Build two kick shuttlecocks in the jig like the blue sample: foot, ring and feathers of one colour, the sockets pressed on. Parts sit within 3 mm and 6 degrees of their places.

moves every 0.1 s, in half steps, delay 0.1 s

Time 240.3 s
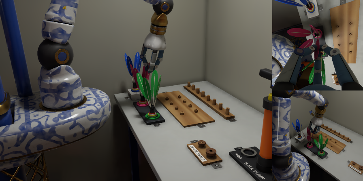C521 R508572511478597515585526455001t500491648i507504647m493504647e458465482

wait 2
R500502500
R498504499
R498504499
R500504500
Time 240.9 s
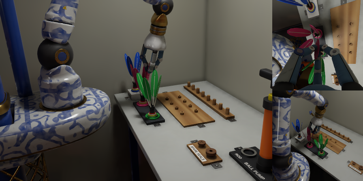C521 R508573511478597515586526455001t500491648i507504647m493504647e459465482

R500506500
R499508502
R497508501
R497510501501500503500
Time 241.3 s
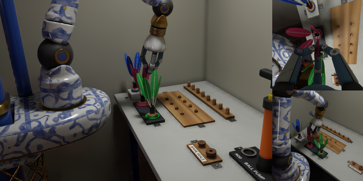C521 R508574511478597515586526455001t500491648i507504647m493504647e459465483

R499512502
R500512500
R500510500
R500506500499500502500
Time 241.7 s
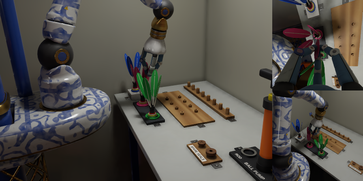C521 R508576511477596515585527455001t500491648i507504647m493504647e461466484

R500504500
R500502500
hold
hold
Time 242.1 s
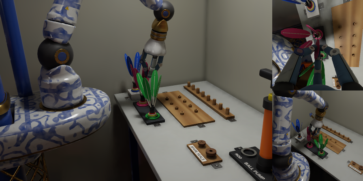C521 R508578511476596515585528455001t500491648i507504647m493504647e462466484

Rt500502499i498498499m501499499
Rt500499500i499500500m501500500
Ri501500500m499500500
Rt500498500i502501500m498501500
Rt500498500i502501500m497501500
Rt500497500i503501500m497502500
Rt500493499i507504499m493504499
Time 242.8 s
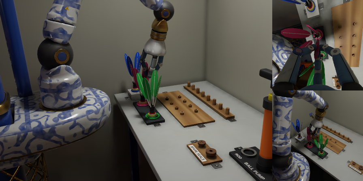C521 R508578511476596515585528455005t500488648i508505647m491505647e462466484

Rt500489499i511506499m490506499
hold
hold
hold
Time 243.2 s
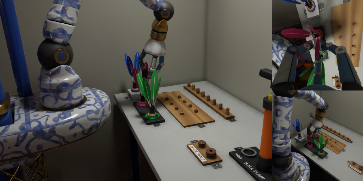C521 R508578511476596515585528455026t500477647i518510646m482510646e462466484

hold
hold
R503500499
R503498499
